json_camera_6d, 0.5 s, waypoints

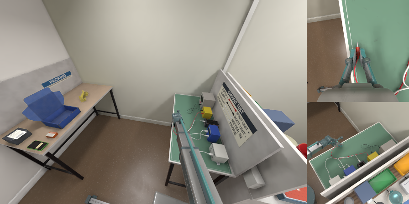R 234 222 1089, 15 41 90, 95 20 -25, 10. Base. Camera 877, 0 -78 -63
{"arm": {"position": [0.234, 0.222, 1.089], "rotation": [0.275, -0.893, 0.356, 0.950, 0.195, -0.245], "gripper": 0.010}, "base": [0.000, 0.000, 0.000]}

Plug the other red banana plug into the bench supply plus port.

{"arm": {"position": [0.264, 0.155, 1.084], "rotation": [0.454, -0.856, 0.246, 0.867, 0.361, -0.344], "gripper": 0.000}, "base": [0.000, 0.000, 0.000]}
